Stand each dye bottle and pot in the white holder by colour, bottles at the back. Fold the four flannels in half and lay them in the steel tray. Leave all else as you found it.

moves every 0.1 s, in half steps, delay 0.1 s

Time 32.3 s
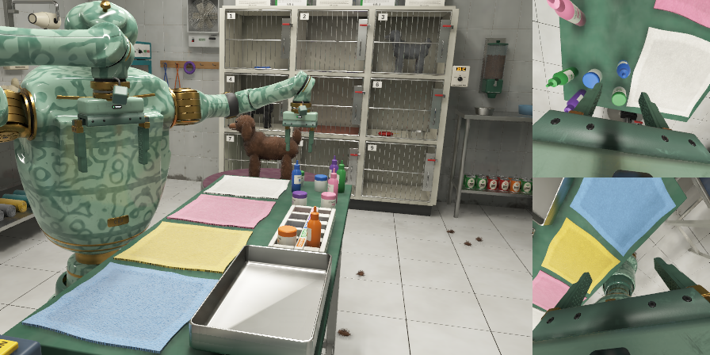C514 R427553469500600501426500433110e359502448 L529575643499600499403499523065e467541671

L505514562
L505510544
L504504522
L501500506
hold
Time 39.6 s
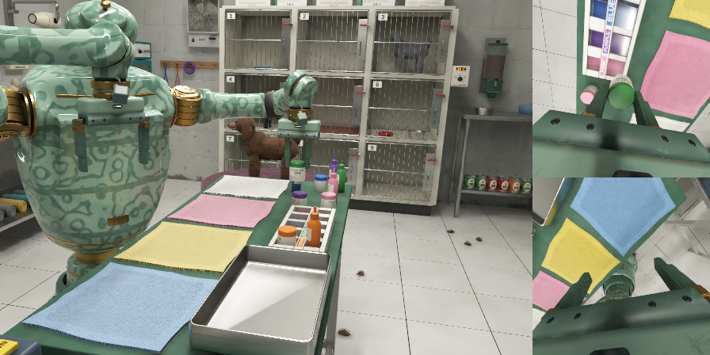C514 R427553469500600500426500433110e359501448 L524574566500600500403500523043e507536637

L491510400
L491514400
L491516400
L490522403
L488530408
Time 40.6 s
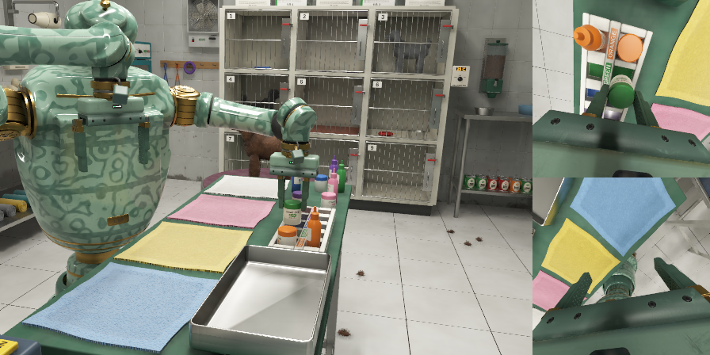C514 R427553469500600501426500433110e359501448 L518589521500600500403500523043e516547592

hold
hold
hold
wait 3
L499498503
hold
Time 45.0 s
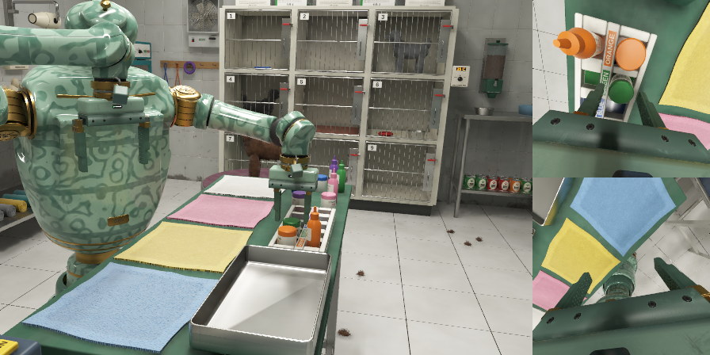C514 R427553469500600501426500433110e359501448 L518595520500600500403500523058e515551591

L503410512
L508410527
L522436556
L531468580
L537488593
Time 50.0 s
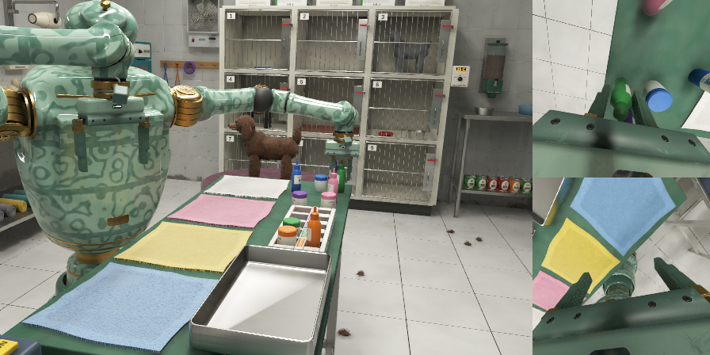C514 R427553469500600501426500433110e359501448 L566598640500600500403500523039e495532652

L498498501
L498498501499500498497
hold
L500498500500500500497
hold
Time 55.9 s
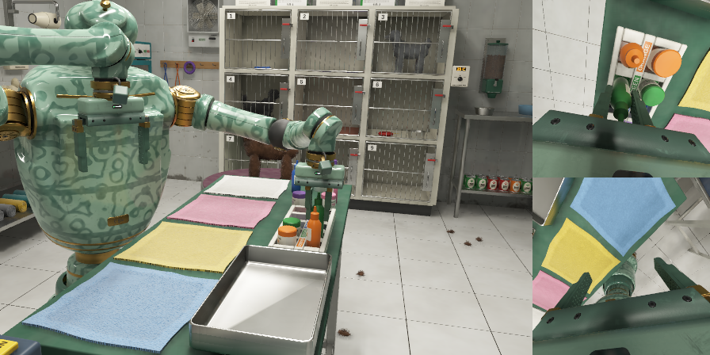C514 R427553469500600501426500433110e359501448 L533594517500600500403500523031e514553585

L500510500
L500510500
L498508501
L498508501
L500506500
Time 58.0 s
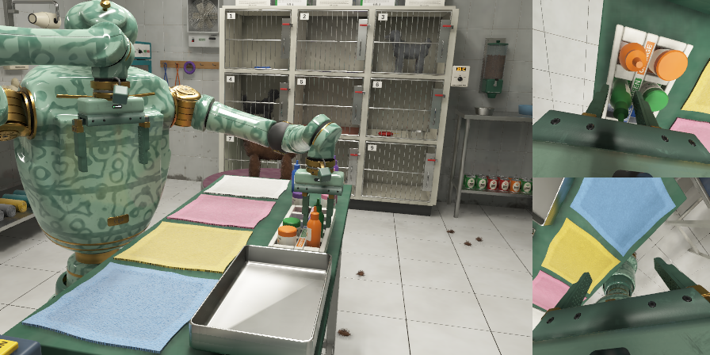C514 R427553469500600501426500433110e359501448 L533597517500600500403500523043e514554585

L498432501
L498420505
L502414519
L504418538500500500503
L506446565
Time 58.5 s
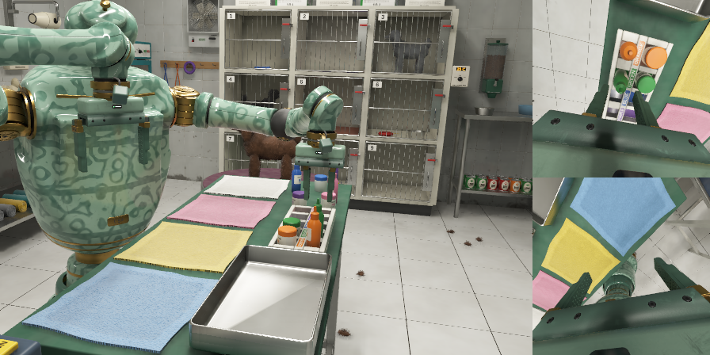C514 R427553469500600501426500433110e359501448 L534577519500600500403501523043e516540588

L511476590501500502505
L514492600
L514498601
L513502602
L513502602500500500504
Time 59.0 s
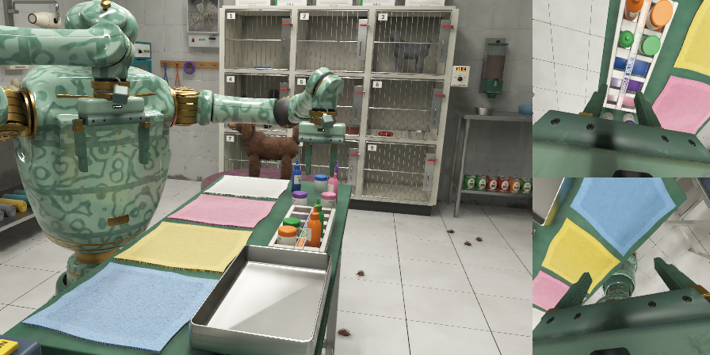C514 R427553469500600501426500433110e359501448 L536571541500600500403500523048e517538607

L514500601
L514500601
L514500601
L512502601502500499505
L512500601
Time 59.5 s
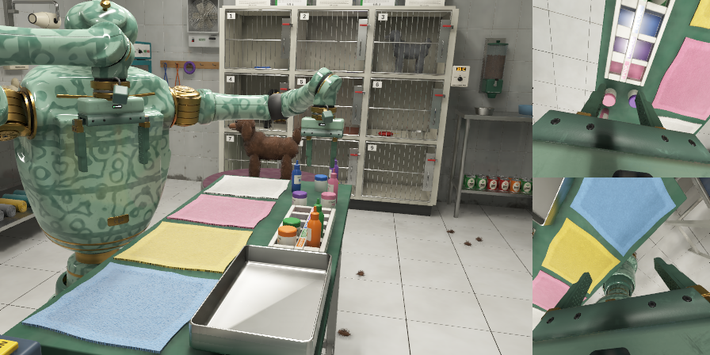C514 R427553469500600501426500433110e359501448 L540571569500600499403500523052e510537631

L514500600
L514500601
L514500601500500500504
L514498600
L514498600
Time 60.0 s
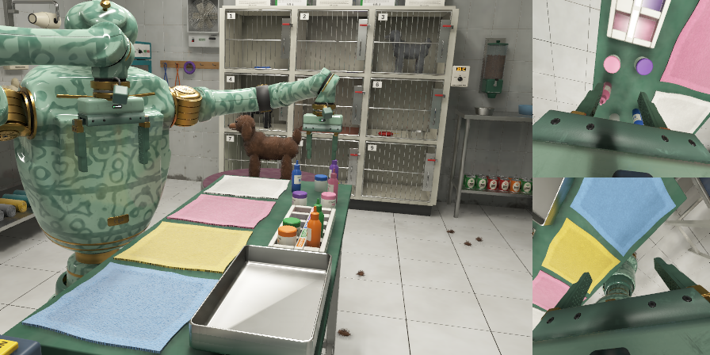C514 R427553469500600501426500433110e359501448 L543572596500600500403500523061e497531650

L514500600
L514502600502500499504
L514506601
L515512597
L511518585e477506517
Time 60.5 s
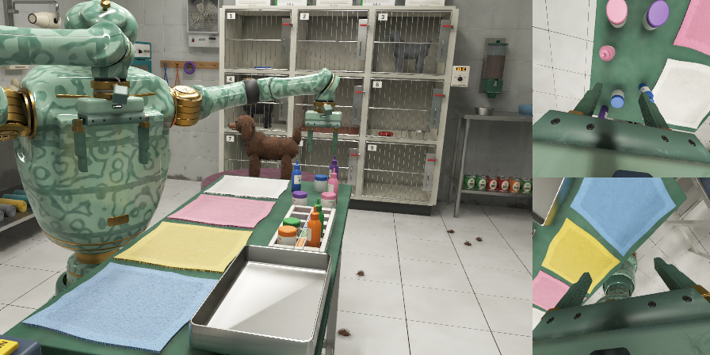C514 R427553469500600501426500433110e359501448 L547572624500600500403500523065e485527661

L511522575e480510514
L508520556e489512510
L506516541e490506507
L501508522
hold
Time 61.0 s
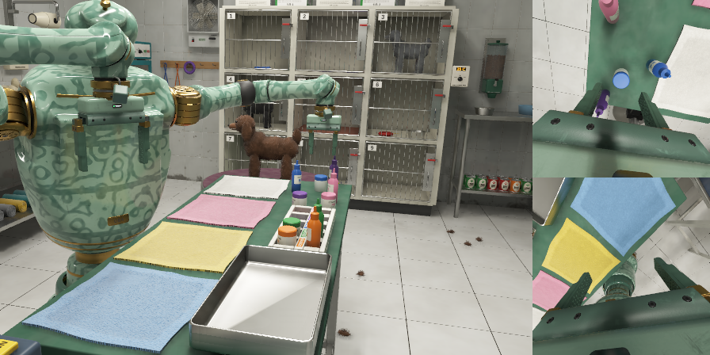C514 R427553469500600501426500433110e359501448 L549577642500600500403500523065e481528664

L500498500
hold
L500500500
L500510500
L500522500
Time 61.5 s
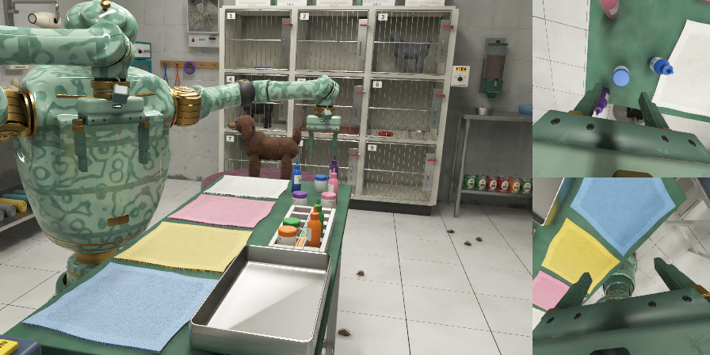C514 R427553469500600501426500433110e359501448 L549578643500600500403500523065e480528664

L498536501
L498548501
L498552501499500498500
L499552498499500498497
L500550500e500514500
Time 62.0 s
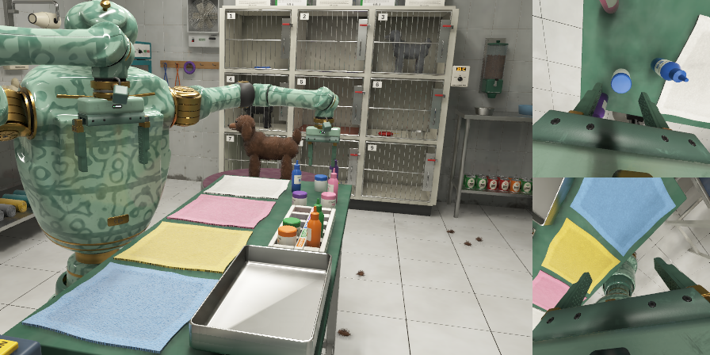C514 R427553469500600501426500433110e359501448 L549589643500600500403500523065e480530665

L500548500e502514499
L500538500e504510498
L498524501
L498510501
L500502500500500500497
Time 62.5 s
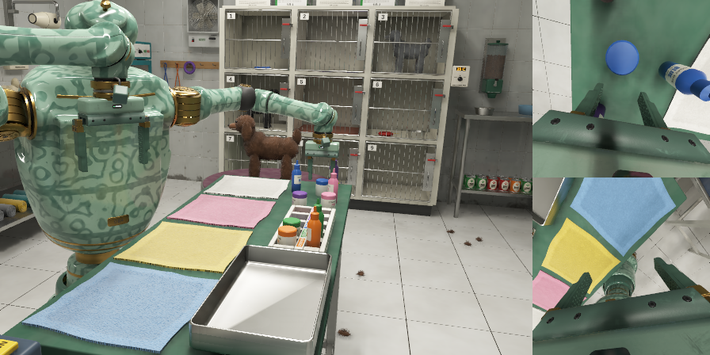C514 R427553469500600501426500433110e359501448 L549600643500600500403500523062e481533664

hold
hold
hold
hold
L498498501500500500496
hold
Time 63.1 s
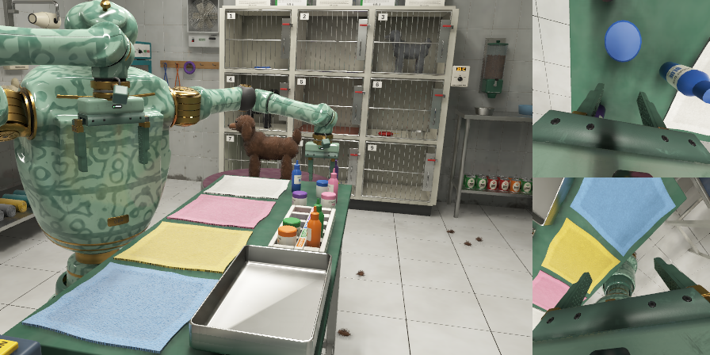C514 R427553469500600501426500433110e359501448 L549601643500600500403500523055e481533664

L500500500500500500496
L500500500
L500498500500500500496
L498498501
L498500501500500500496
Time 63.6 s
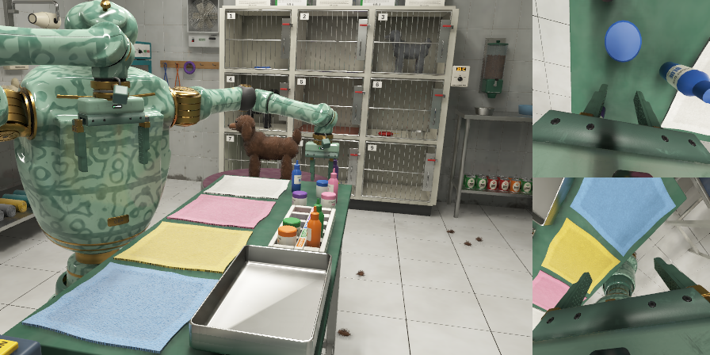C514 R427553469500600501426500433110e359501448 L549601643500600500403500523047e481533664

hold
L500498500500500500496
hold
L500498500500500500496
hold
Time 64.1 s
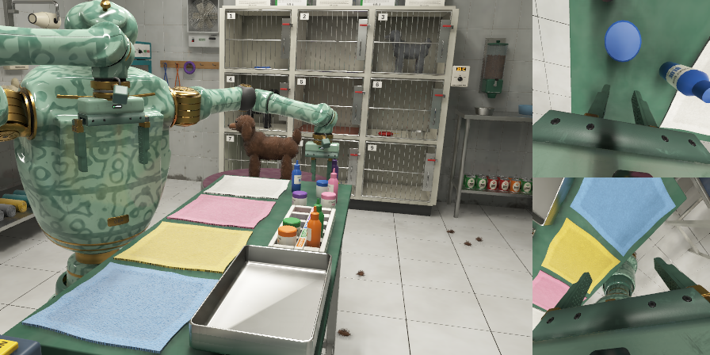C514 R427553469500600501426500433110e359501448 L549601643500600500403500523035e481533664

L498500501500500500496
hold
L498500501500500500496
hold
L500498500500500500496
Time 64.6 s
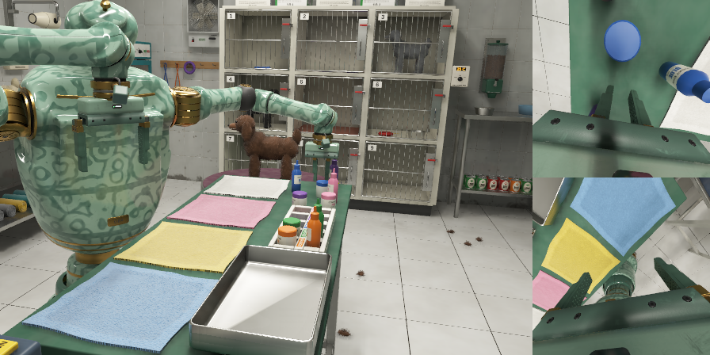C514 R427553469500600501426500433110e359501448 L549601643500600500403500523027e481533664

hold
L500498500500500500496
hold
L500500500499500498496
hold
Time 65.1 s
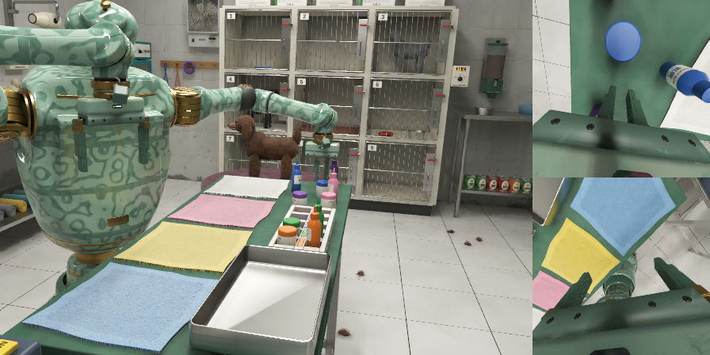C514 R427553469500600501426500433110e359501448 L549601643500600500403500523015e481533664

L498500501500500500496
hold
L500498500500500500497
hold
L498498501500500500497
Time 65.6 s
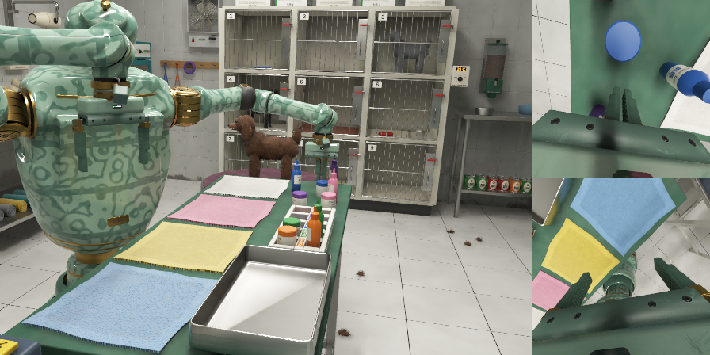C514 R427553469500600501426500433110e359501448 L549601643500600500403500523006e481533664

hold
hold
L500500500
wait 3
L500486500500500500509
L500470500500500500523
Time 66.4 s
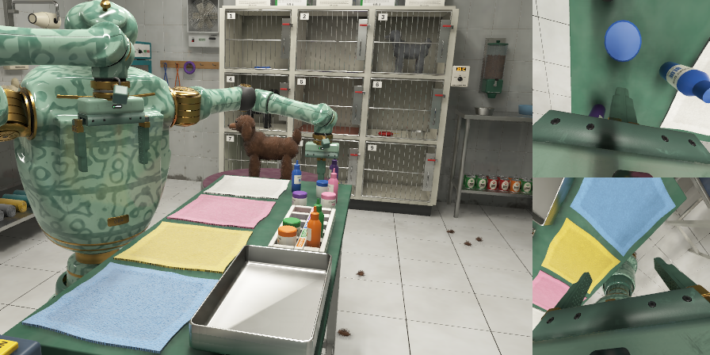C514 R427553469500600501426500433110e359501448 L549600643500600500403500523000e481532664

L497458499
L496450497500500500519
L498452481
L498458463500500500511
L498474448
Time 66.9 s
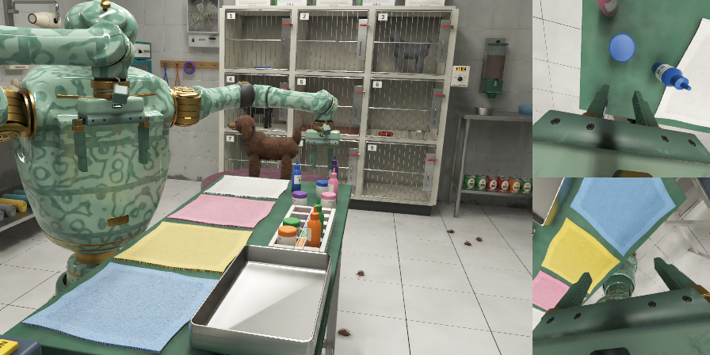C514 R427553469500600501426500433110e359501448 L549589640501600500403501523052e480530664

L497490442501500502508
L497498446
L498500453500500500504e518506487
L497498461e514510491
L498498472
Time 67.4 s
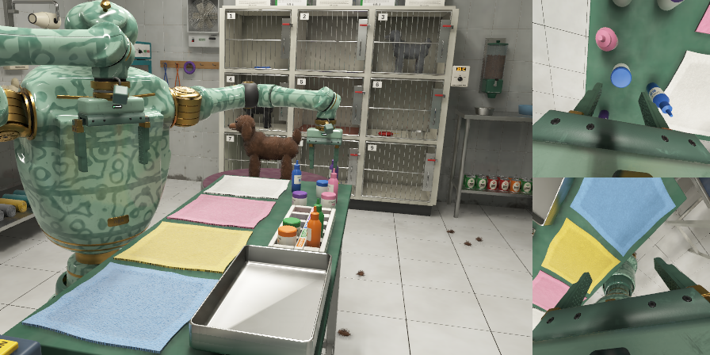C514 R427553469500600501426500433110e359501448 L548586625500600501403500523065e486530661

L498500486
hold
L500498500
hold
L501504502
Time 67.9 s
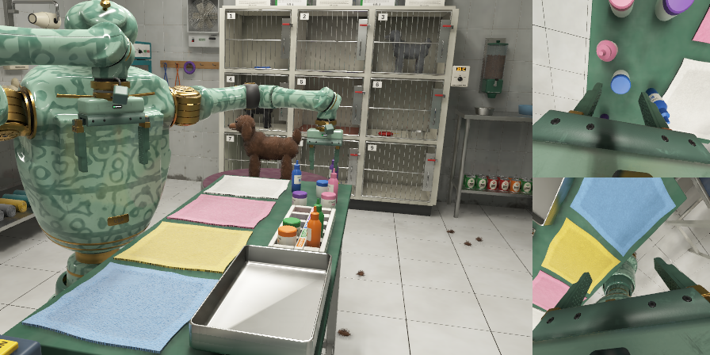C514 R427553469500600501426500433110e359501448 L548586623500600501403500523065e486531660

L502526504498500501500
L503550505498500501496
L502562504
L499560503
L499536503
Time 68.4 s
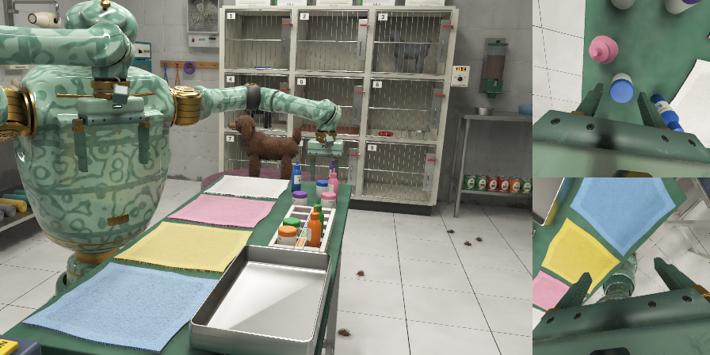C514 R427553469500600501426500433110e359501448 L549598624500600500403500523061e487531660

hold
hold
hold
L500498500500500500496
hold
L498500501500500500496
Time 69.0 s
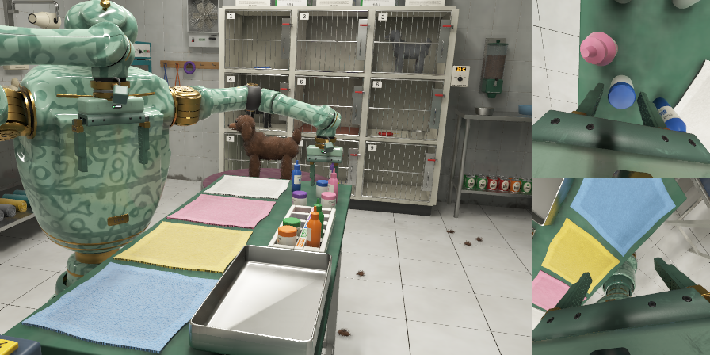C514 R427553469500600501426500433110e359501448 L549601624500600500403500523057e488532659

L498500501
L498498501500500500496
L500498500
L500500500500500500496
hold
